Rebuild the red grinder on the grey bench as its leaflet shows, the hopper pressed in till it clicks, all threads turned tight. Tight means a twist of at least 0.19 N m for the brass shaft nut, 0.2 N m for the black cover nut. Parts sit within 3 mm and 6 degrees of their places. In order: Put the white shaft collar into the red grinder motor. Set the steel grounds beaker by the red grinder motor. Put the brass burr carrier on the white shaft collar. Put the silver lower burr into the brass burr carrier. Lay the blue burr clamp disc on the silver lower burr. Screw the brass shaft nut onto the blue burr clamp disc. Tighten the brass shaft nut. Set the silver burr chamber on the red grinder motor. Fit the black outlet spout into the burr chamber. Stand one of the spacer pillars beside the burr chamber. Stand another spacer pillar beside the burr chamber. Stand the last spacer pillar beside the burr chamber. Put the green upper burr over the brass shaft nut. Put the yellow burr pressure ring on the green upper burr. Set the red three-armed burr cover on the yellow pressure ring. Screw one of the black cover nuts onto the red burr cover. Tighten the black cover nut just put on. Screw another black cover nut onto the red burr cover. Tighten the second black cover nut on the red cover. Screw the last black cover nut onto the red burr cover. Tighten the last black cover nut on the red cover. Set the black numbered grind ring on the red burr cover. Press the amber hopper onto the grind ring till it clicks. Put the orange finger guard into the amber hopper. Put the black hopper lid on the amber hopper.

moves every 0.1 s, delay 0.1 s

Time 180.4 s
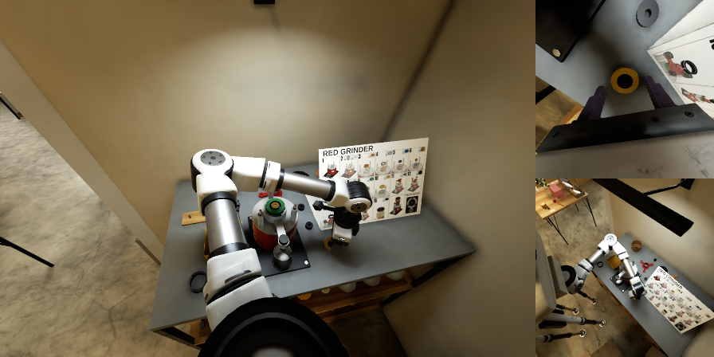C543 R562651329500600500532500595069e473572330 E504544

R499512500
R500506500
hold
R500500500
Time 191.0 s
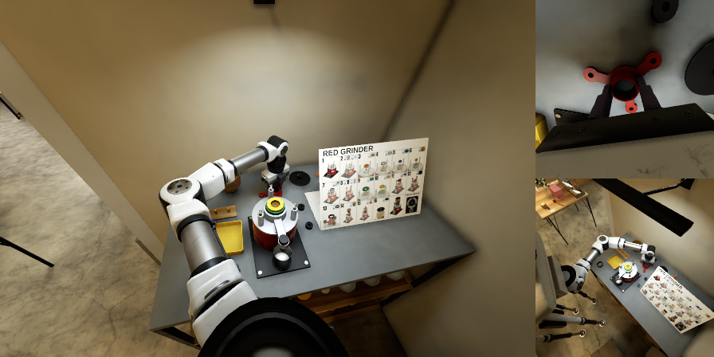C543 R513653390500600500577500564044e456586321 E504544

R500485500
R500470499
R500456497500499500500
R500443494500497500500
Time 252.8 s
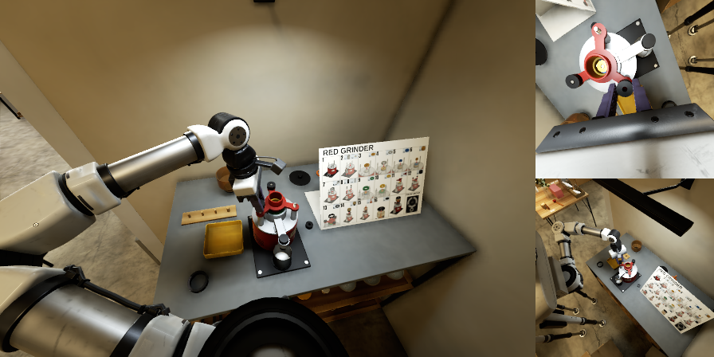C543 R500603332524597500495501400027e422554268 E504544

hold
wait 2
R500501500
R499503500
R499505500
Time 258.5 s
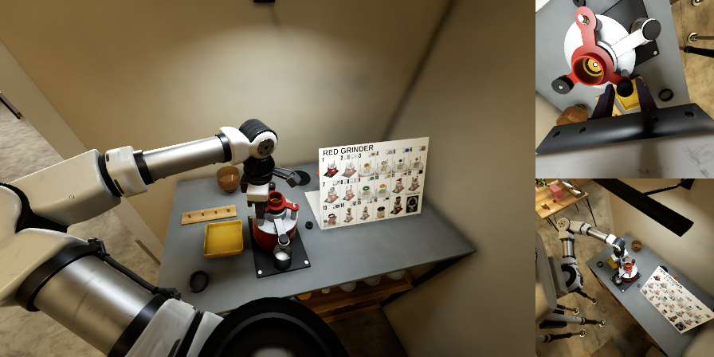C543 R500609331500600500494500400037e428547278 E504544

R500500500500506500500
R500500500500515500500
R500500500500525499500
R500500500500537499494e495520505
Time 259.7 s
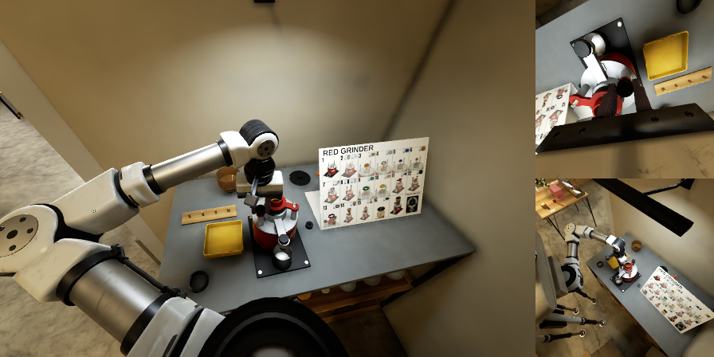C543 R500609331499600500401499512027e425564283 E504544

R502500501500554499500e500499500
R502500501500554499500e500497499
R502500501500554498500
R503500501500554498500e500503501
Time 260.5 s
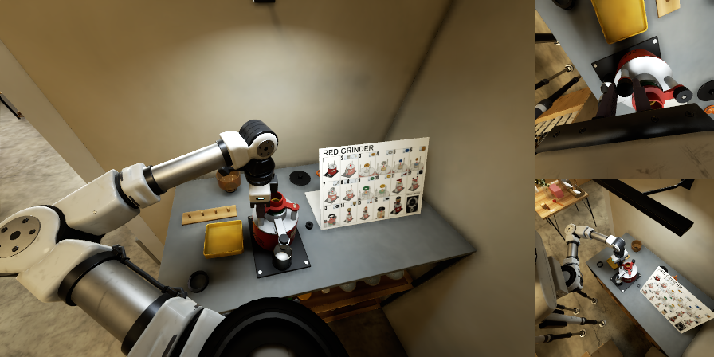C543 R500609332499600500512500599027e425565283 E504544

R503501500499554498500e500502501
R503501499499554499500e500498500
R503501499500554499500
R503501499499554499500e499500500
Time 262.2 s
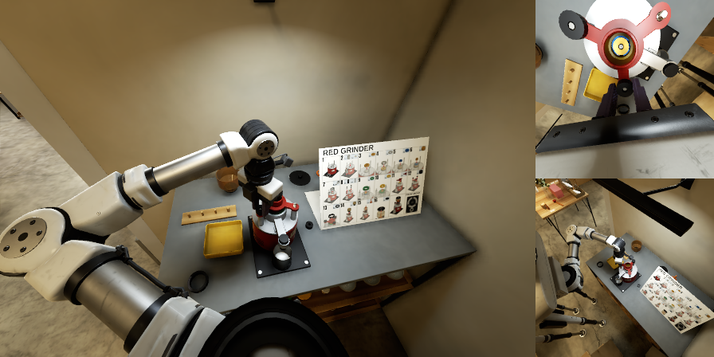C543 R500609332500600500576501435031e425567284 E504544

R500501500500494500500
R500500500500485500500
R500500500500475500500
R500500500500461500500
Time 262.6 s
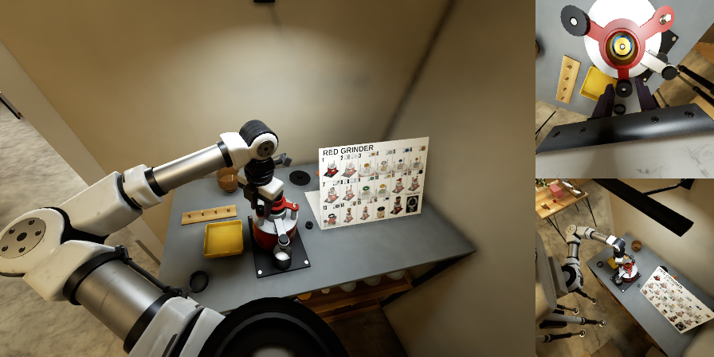C543 R500609331500600500583500444037e425566284 E504544

R500500500500450501500
R500500500500445501500e502477494
R500500500500444500500
R500500500500444500500
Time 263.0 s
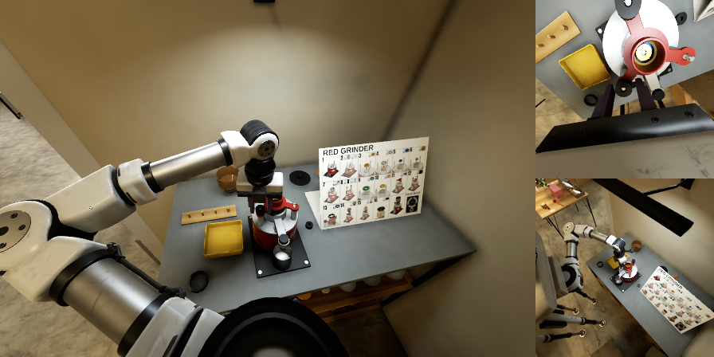C543 R500610331500600500599500517037e426557281 E504544

R500500500500444500500
R500499500500444500500
R499500500500444500500e502491496
R499500500500444500500
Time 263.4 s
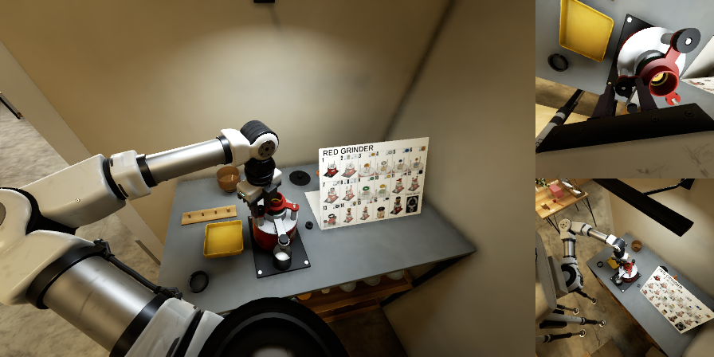C543 R500610331500600500555500584037e427549278 E504544

R500500500500444500500e501498499
R500499500500444501500e500500500
R500500500500445501500e499504502
R500500500500445500500e500500500
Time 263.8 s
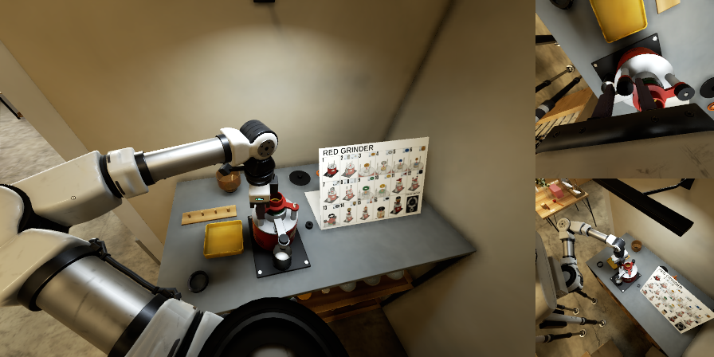C543 R500609331500600500476500597037e427548278 E504544

R500500500500444500500e499502500
R500500500500444501500e500500500
R500500500500444501500e500502501
R500500500500444500500e500501500
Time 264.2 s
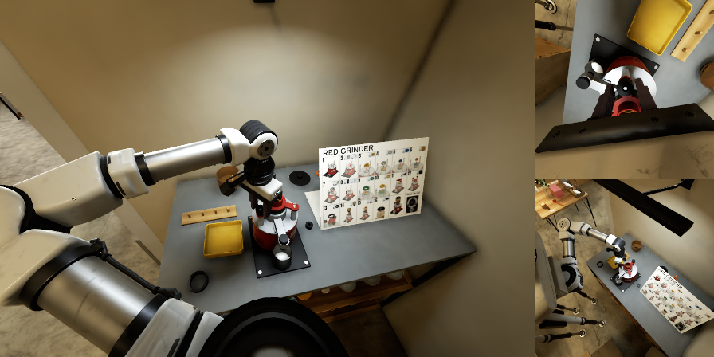C543 R500609331500600500413500549037e427549278 E504544

R500500500500444500500e501497499
R500500500500444501500e500499500
R500500500500444501500e501499500
R500500500500444501500e499503501
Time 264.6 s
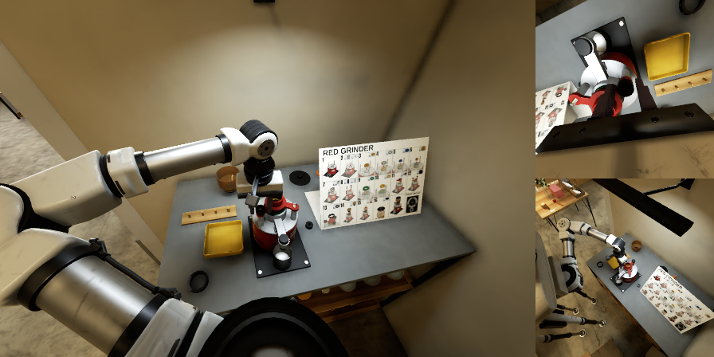C543 R500609331500600500405500470037e427548278 E504544

R500500500500444500500e500500500
R500500500500444500500e500503501
R500500500500444501500
R500500500500445501500e503489497
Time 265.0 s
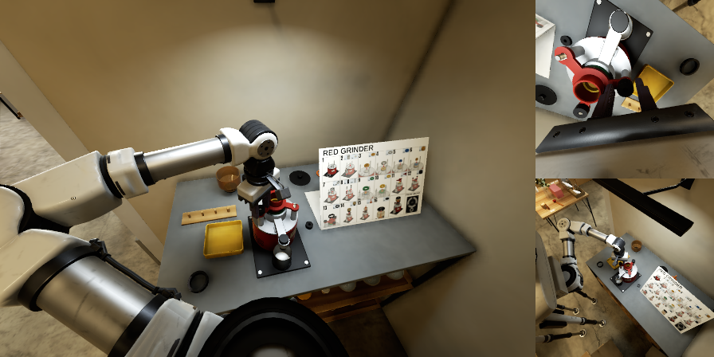C543 R500609331500600500448500415037e427549278 E504544

R500500500500448501500e501497500
R500500500500467500500
R500500500500487500500
R500500500500498500500
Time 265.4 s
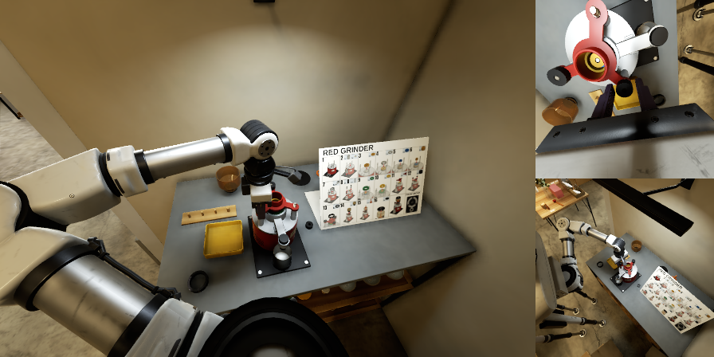C543 R500609331500600500515500401037e428546277 E504544

hold
R500500500500501500485
R500500500
R500500500500501500500
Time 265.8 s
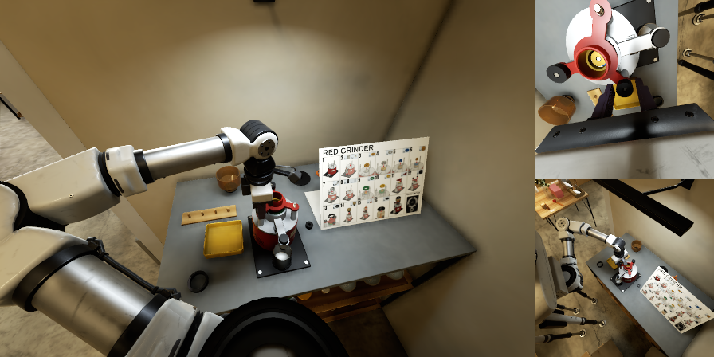C543 R500609331500600500515500401036e428546278 E504544

R500500500500503500500
R500500500500506500500
R500500500500514500500e497510503
R500500500500525500494
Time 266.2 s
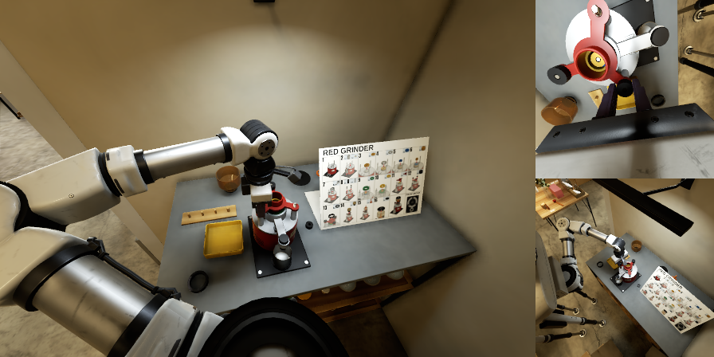C543 R500609332500600500509500400027e427548278 E504544

R501500500500539499500
R501500500500550499500
R501500500500555499500
R501500500500556499500e497524507
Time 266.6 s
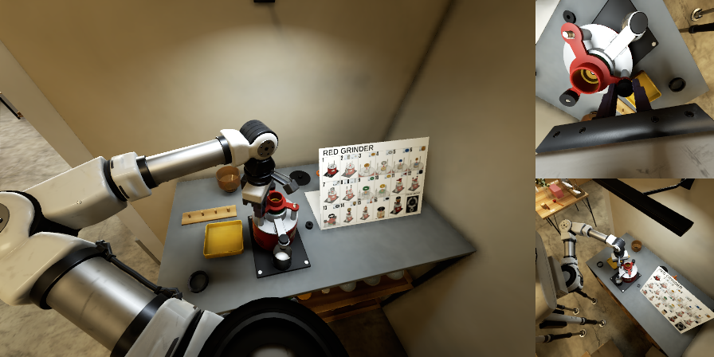C543 R500609331500600500450500413027e426556280 E504544

R501500500500556499500
R501500500500556499500
R501500500500556499500
R502500501500556499500e499506502
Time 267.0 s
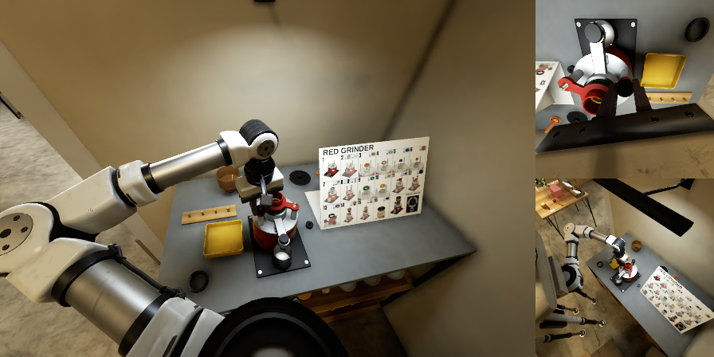C543 R500609331499600500403500477027e425564283 E504544

R502500501500556499500e501501502
R502500501500556499500e500505502
R502500501499556499500e499500500
R502500500499556498500
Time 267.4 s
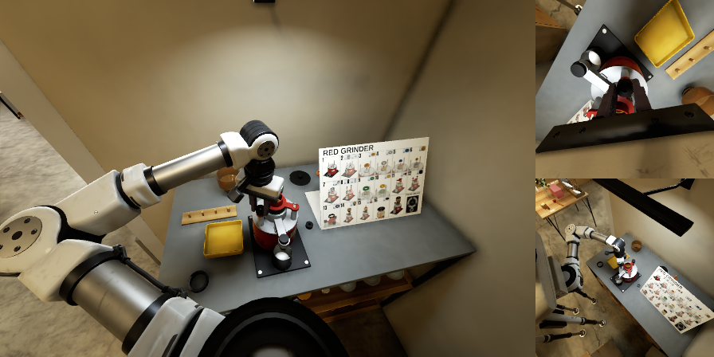C543 R500609331499600500411499546027e425565283 E504544

R503500500500556498500e501499500
R503500500500557498500e501496499
R503501500499557499500
R503501500499556499500e500500501
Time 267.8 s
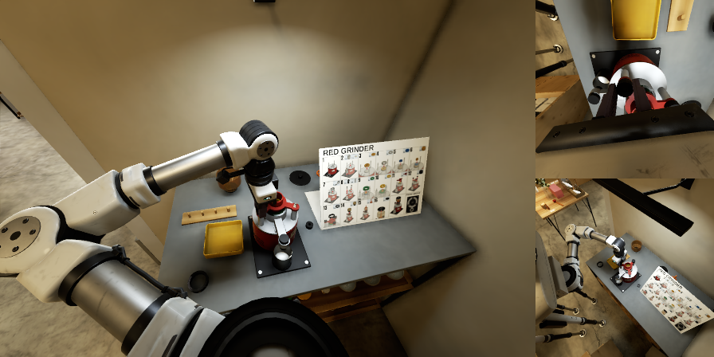C543 R500609331499600500473499596027e425564283 E504544

R503501500499556498500e500500500
R503501499499556498500e500504501
R503500499499556499500e499500500
R503500499499556499500
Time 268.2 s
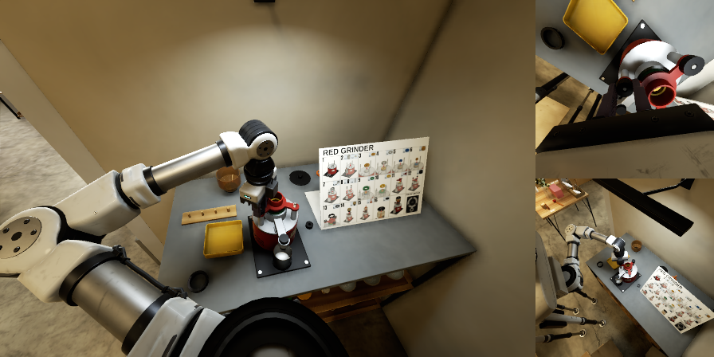C543 R500609332499600500560500580027e425565283 E504544

R503501499499557499500e500500501
R503501499499557499500e499497499
R502501499499556499500
R502501499499556499500e500499500
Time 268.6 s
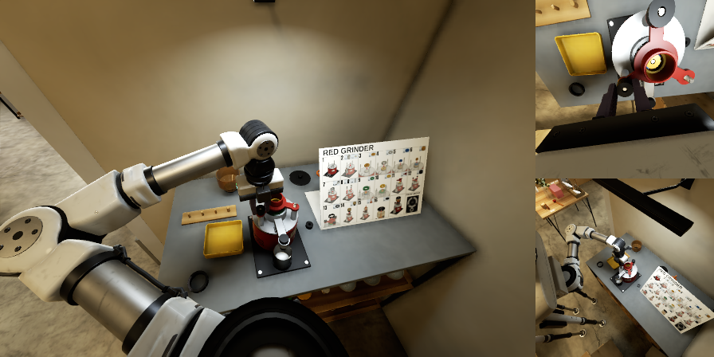C543 R500610332499600500600501510027e425566284 E504544

R502501499499556499500e500499500
R502501499500552499500
R502500499499534499500
hold
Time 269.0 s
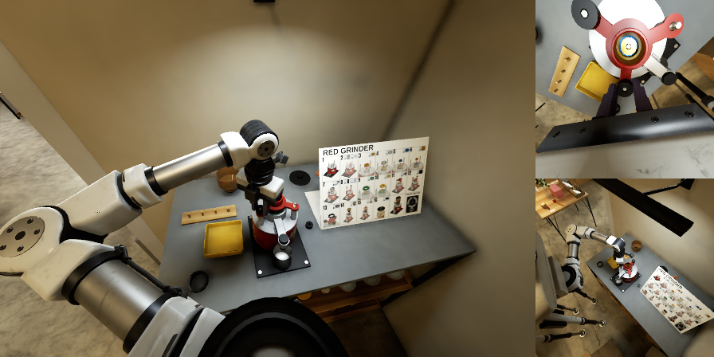C543 R500609332499600501579501439027e425567284 E504544

hold
R502500499500500499500
hold
R500500500500500500500
hold
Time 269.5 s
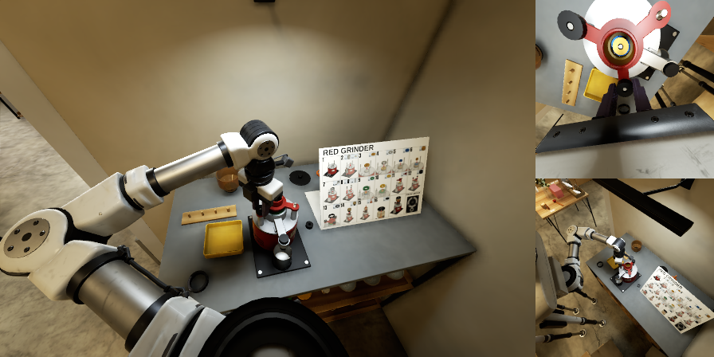C543 R500609332499600500575501434027e425568284 E504544

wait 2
R501500499500499499510
R502500499500498499500
R502500499499497499500
R502500499499494500500
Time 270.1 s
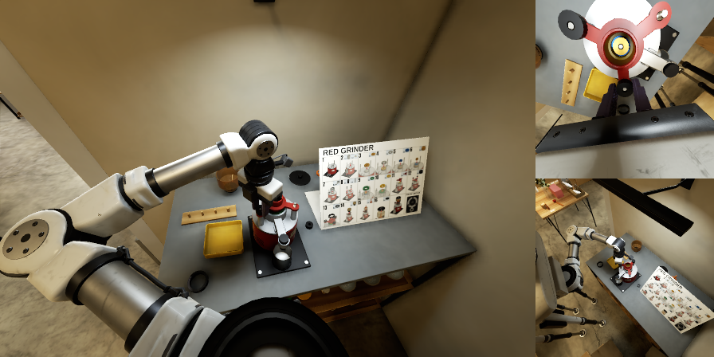C543 R500609332500600501576501435029e425568284 E504544

R500500500500485500500
R499500500500475500500
R499500500500462500500
R500500500500450501500
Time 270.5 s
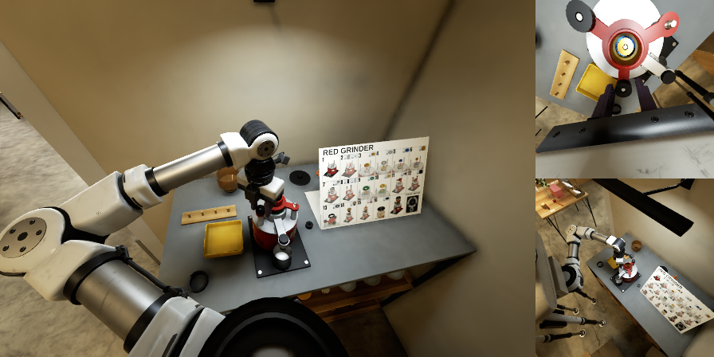C543 R500609331500600500591500459037e425564283 E504544

R500501500500445501500
R500500500500444500500
R500500500500444500500
R500500500500444500500
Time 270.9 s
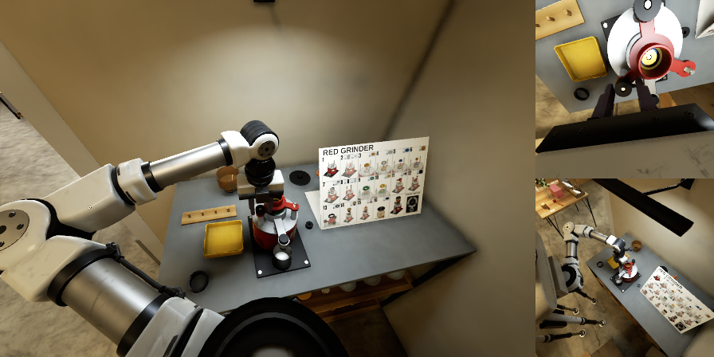C543 R500610331500600500593500536037e426556281 E504544

R500500500500444500500e505475492
R500499500500444501500
R499499500500444501500e502491497
R500500500500444500500e499499498
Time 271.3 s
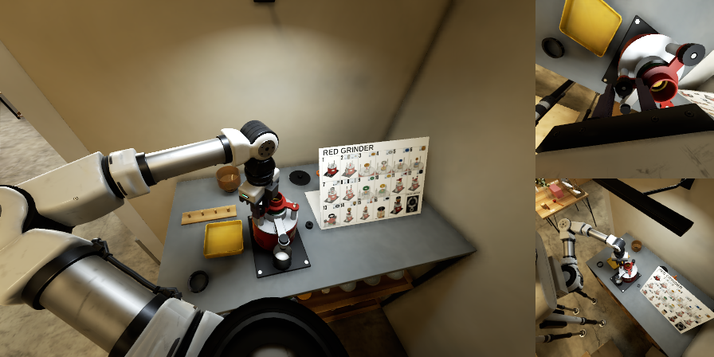C543 R500609331499600500537500593037e428548278 E504544

R500501500500444500500e498506501
R500500500500444501500e500499500
R500500500500445501500e499504501
R500500500500444501500e500498499
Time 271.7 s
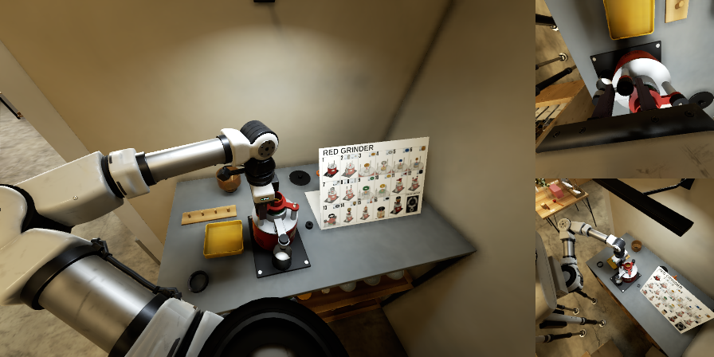C543 R501610331500600500467500594037e428549278 E504544

R500500500500444500500e500500499
R500500500500444500500e500499499
R500500500500444501500e498502500
R500500500500444501500e500500500
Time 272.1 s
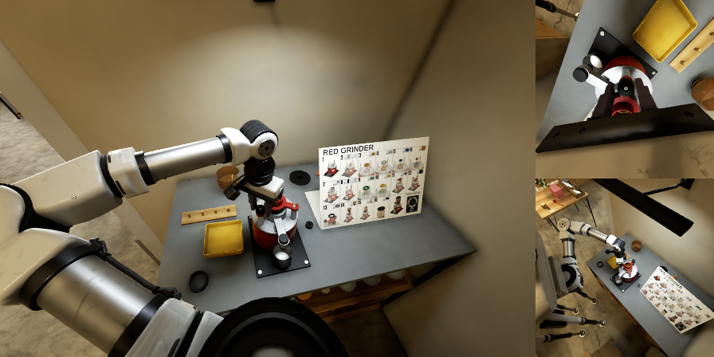C543 R500610331500600500405501531037e427549278 E504544

R500500500500444501500e500502501
R500500500500444501500e500500500
R500500500500444501500e501495499
R500500500500444500500e500499499
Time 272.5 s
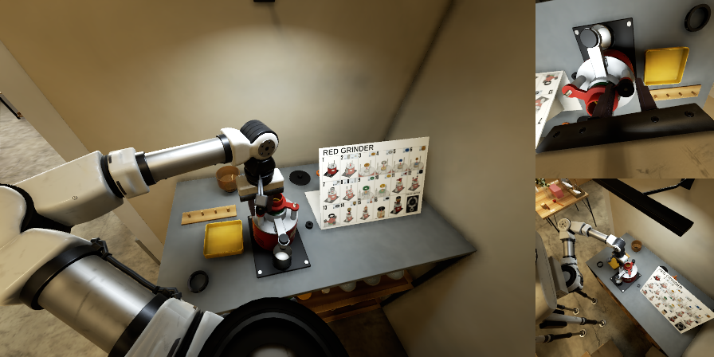C543 R500610331500600500413500451037e428548278 E504544

R500500500500444500500e500499499
R500500500500445501500e499503501
R500500500500445501500
R500500500500448501500e504486496
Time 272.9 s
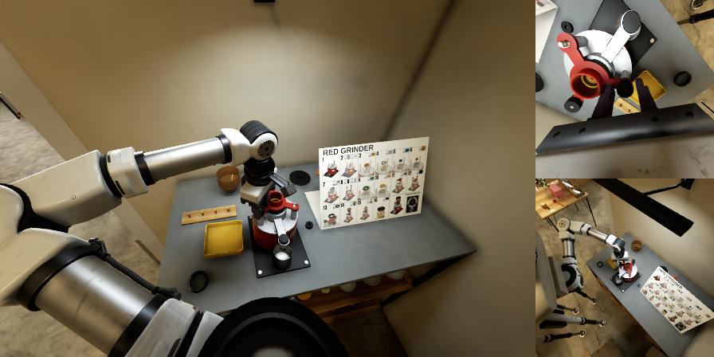C543 R500610331500600500466500406037e427548278 E504544

R499499500500466501500
R500500500500487500500
hold
hold
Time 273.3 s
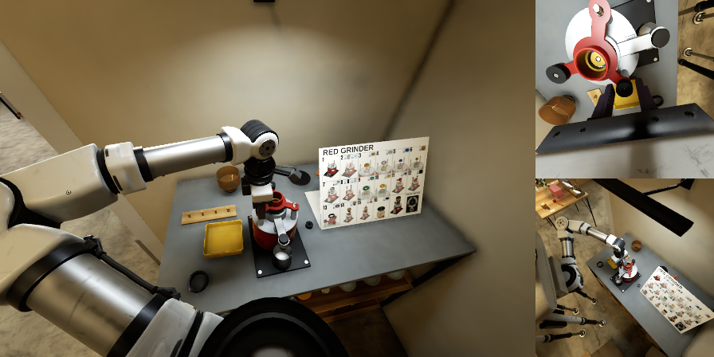C543 R500609331500600500516500401037e429544277 E504544

R500500500500501500485
hold
R500500500500503500500
R500500500500506500500
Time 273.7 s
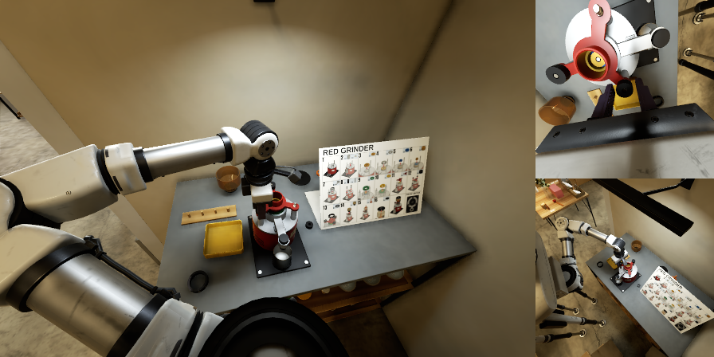C543 R500610331500600500515500401037e429544277 E504544

R500500500500515500500
R500500499500525500500
R500500500500539499500
R501500500500550499494
